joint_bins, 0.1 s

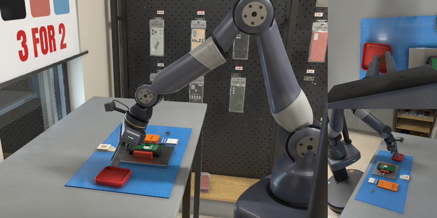R joints -38 31 94 11 29 160, 456 341 55, 29 35 -89, 77 -63 1, 18. Torso joints 431. Camera -278 862 518, 68 -66 -32, -70 -72 0

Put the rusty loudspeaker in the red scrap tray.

125 132 127 130 125 123 31 128
